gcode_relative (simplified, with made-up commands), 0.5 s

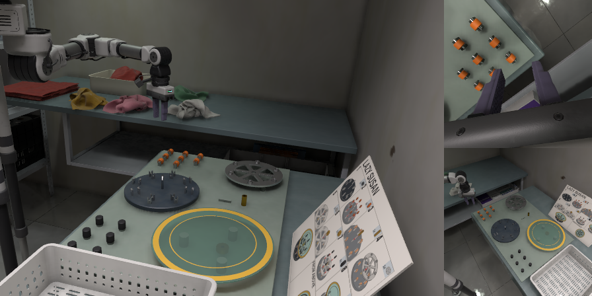R 659 10 174, 0 0 -100, -40 92 0, 37. Base. Camera 313 -1303 579, 40 84 -36, 91 -40 7

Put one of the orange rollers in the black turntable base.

G91 G1 X20.9 Y-101.5 Z-56.5 A-0.3 B-0.1 C19.2 S36.9
